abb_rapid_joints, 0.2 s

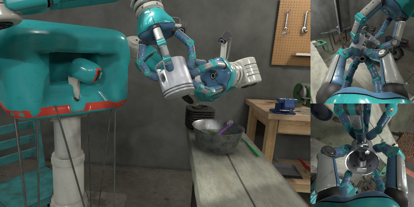R joints 98 23 -60 80 67 -96 119, 549 21 297, 51 1 -86, 61 -71 36, 54, tips 0 -37 122, 37 0 122, 0 30 122, -30 0 122. L joints 54 29 -22 72 -57 67 -109, 560 72 281, -2 -100 -2, -69 0 72, 13, tips 0 14 122, 13 0 123, 0 -12 123, -13 0 123. Torso joints 609. Camera 888 -312 331, -74 64 -21, 65 76 4
T_ROB_R: MoveAbsJ [97.9,23.0,-60.2,80.2,66.6,-95.8,118.8], vmax, fine, tool0;
T_ROB_R: g_MoveTo 53.8;
T_ROB_R: Set_thumb [0.0,-36.9,122.2];
T_ROB_R: Set_index [36.8,0.0,122.4];
T_ROB_R: Set_middle [0.0,30.3,122.3];
T_ROB_R: Set_ring [-30.3,0.0,122.3];
T_ROB_L: MoveAbsJ [54.0,28.5,-21.8,71.7,-56.9,66.9,-108.6], vmax, fine, tool0;
T_ROB_L: g_MoveTo 12.9;
T_ROB_L: Set_thumb [0.0,13.9,122.3];
T_ROB_L: Set_index [13.1,0.0,122.6];
T_ROB_L: Set_middle [0.0,-12.5,122.8];
T_ROB_L: Set_ring [-13.1,0.0,122.9];
Set_torso [608.7];

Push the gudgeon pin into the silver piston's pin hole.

T_ROB_R: MoveAbsJ [98.0,23.1,-60.2,80.2,66.6,-95.8,118.8], vmax, fine, tool0;
T_ROB_R: g_MoveTo 38.9;
T_ROB_R: Set_thumb [0.0,0.5,103.1];
T_ROB_R: Set_index [-12.3,-8.0,89.4];
T_ROB_R: Set_middle [10.0,-5.7,101.3];
T_ROB_R: Set_ring [5.7,-11.0,102.2];
T_ROB_L: MoveAbsJ [54.0,28.6,-21.8,71.8,-56.9,66.9,-108.6], vmax, fine, tool0;
T_ROB_L: g_MoveTo 18.8;
T_ROB_L: Set_thumb [0.0,15.3,121.8];
T_ROB_L: Set_index [16.4,0.0,122.8];
T_ROB_L: Set_middle [0.0,-16.9,122.5];
T_ROB_L: Set_ring [-16.5,0.0,122.6];
